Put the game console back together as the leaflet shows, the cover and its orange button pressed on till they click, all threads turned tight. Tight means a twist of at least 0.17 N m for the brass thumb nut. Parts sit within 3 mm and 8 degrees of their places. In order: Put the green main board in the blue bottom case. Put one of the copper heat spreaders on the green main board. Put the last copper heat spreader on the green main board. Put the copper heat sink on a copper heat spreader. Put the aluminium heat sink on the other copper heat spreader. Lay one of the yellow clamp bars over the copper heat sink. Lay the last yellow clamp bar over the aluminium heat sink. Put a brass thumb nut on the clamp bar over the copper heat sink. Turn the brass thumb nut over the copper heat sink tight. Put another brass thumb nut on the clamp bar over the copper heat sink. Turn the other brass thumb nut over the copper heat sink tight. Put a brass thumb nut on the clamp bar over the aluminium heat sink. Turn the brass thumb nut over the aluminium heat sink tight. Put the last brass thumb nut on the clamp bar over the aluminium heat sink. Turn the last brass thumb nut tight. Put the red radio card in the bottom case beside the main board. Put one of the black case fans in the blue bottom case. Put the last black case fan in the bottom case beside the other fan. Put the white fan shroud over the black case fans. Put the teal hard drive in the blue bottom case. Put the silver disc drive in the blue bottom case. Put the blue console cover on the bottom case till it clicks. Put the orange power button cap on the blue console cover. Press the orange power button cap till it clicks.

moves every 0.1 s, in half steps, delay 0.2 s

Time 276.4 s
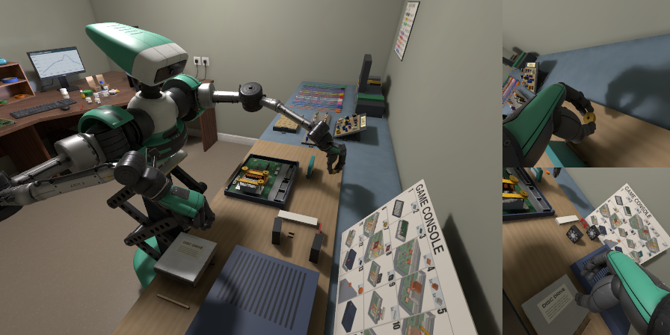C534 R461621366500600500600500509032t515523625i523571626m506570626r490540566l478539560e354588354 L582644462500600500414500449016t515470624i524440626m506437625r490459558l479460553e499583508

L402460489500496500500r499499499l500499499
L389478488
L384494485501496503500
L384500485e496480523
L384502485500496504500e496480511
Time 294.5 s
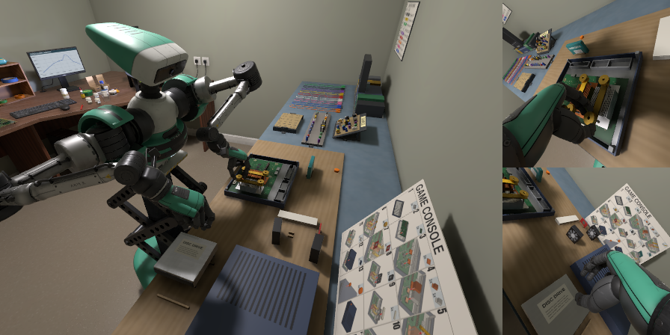C534 R461620366500600500600500509032t515523625i523571626m506570626r490540566l478539560e354588354 L486641449499600499415499447019t513472625i524438626m507437625r490460566l479461560e495562508

Lt503488497i499506499m499505498r500500497l500500497
L497500501500518500500t503490498i499504499m499504499l501500497
L497500501500560500500r500500497
L499500502500596500500i499505498r500500497l501499497e503480562
L499498502500612500500t501490498i499507498
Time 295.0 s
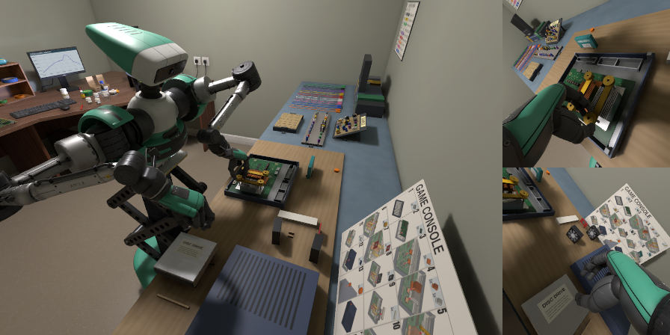C534 R461620366500600500600500509032t515523625i523571626m506570626r490540566l478539560e354588354 L486641449499600500419499441018t513472624i524439626m506438625r490460564l479461558e495562506

L499498502500614500500t501489497m500504499r500500497l500500498e499484604
L499500502500614500500t500488496i499508497m500504498r500500497l500500498
L501500503498614499500l500500498e487506625
L501500503497614501500r499499498l500499498
L500498504499606502500i498508498e475510597
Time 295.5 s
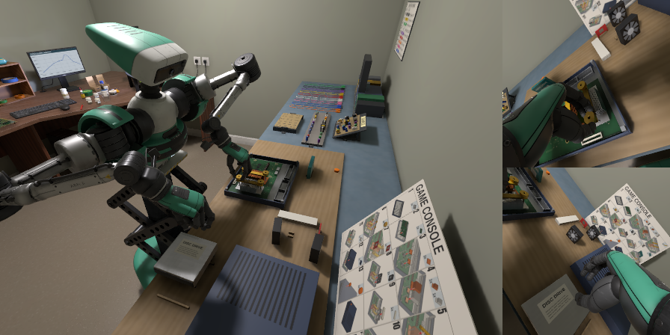C534 R461621366500600500600500509032t515523625i523571626m506570626r490540566l478539560e354588354 L486641449499600501403499525017t515470624i524438626m506439625r491460560l479460554e495558529

L500498504499590502500e475492562
L501500503499576502500t499490497i498510497r500499499l500499499e478476529
L501500503499568502500
L503500502497564501500e496500511
L503500502497560501500m500506498r500499499e510544518
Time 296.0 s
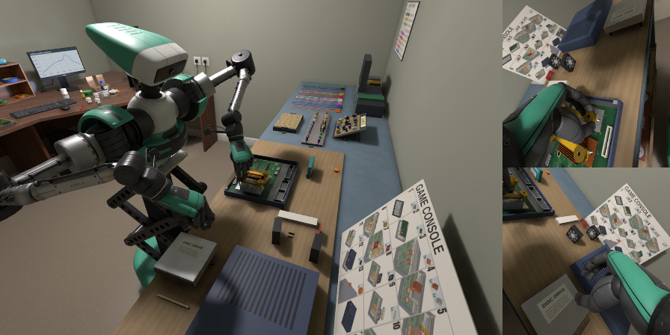C534 R461621366500600500600500509032t515523625i523571626m506570626r490540566l478539560e354588354 L485642449499600501468499595017t515469623i524437626m506438625r490459557l479459551e490557549

L503500502500558500500e521578519
L503500502502564501500e524596514
L503500502501578503500e526602495
L503500502501592503500
L503500502501604503500
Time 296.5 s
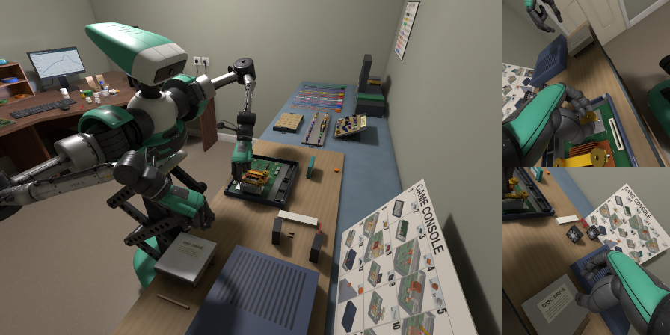C534 R461620366501600500600500509032t515523625i523571626m506570626r490540566l478539560e354588354 L485642449500600500518500598017t514469623i524437626m506438625r490458556l478459551e492569552

L503500502501610503500
L504500500501614503500
L504500500502614501500t499491498r500499500e520514396
L503500499502614501500
L503500499503610499500t500493498i499508497m500505498e503488400
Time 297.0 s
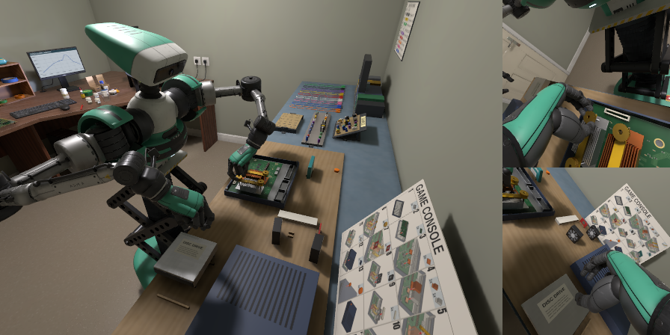C534 R461620366501600500600500509032t515523625i523571626m506570626r490540566l478539560e354588354 L486642449499600499592501539017t514469623i524437626m506438625r490458556l478459551e499584537

L502500501502574501500t501497499i500503499m500502499
L501500503503528499500t501500500i500499500m500499500r500501500
L501500503502466501500t501501500i500499500m500499500e501498522
L501500503502416501500t500501500i500498500m500498500
L501500503502390501500t500502500i500497500m500498500e494494596
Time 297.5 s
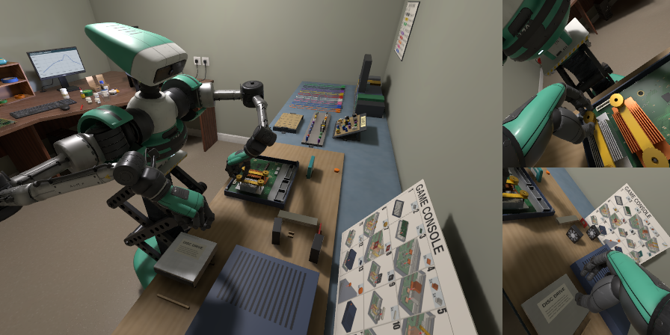C534 R461621366500600500600500509032t515523625i523571626m506570626r490540566l478539560e354588354 L486642449499600499594501467018t513470624i524437625m506437625r490457556l478459551e501583519

L499498502500386500500t500505500i500494500m500495500r500500501l500500501
L499496502499384502500t501504500i499495500r500501504l500501503e478482603
L499498502499384502500m500497500l501503504
L499496502499392502500r500501507l501502505
L497496501499402502500t501501501e472456560
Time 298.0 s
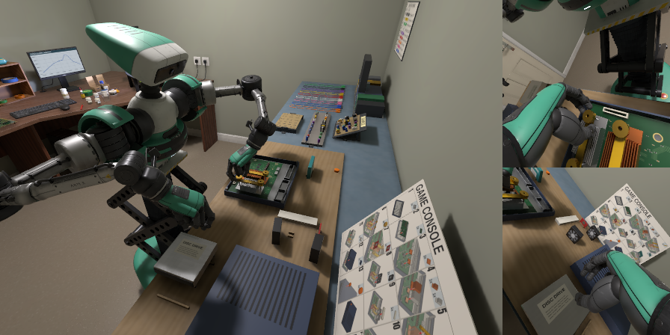C534 R461620366500600500600500509032t515523625i523571626m506570626r490540566l478539560e354588354 L486642449500600500585500552029t514475624i524431626m506431625r490458558l478459552e498581540

L496498500499410502500r500501504l500500502
L496498500499420502500l500500502e478444517
L496498500499428502500r500500501
L497498501500430500500l500500502e488450493
L497498501500430500500
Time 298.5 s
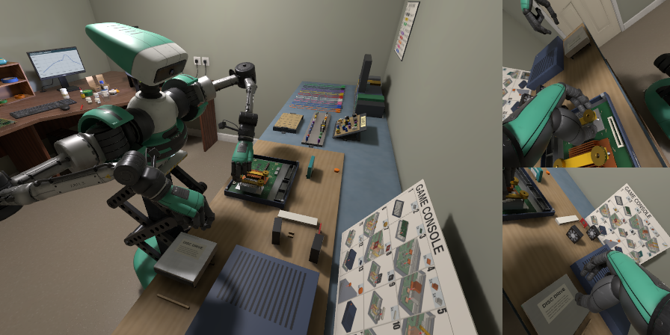C534 R461620366500600500600500509032t515523625i523571626m506570626r490540566l478539560e354588354 L486642450499600501522499597032t515476625i523430626m506430625r491460565l479461557e492570553

L498498499500428500500
L501500498500422500500e514502469
L502500497498408499500e520494442
L500498496500394500500
L499498497501388498500e524488384
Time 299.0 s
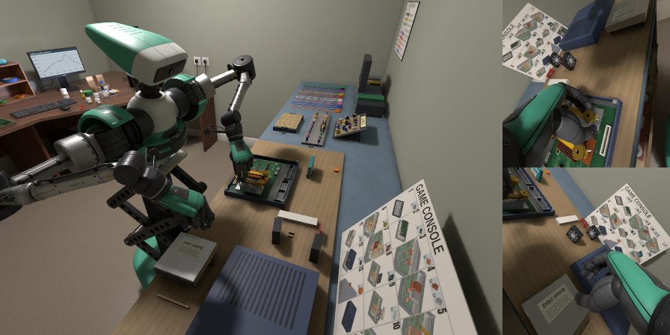C534 R461620366500600500600500509032t515523625i523571626m506570626r490540566l478539560e354588354 L485642450498600501453498588032t515476625i523430626m506430625r491460566l479461559e492564550

L499498497503386499500
L499500497503384499500e513504375
L498500499503384499500t500496500i500503500m500503500e505512385
L498500499503384499500t500491500i500509500m500509500e497510396
L498500499503392502500t500496500i500504500m501503500e488498414
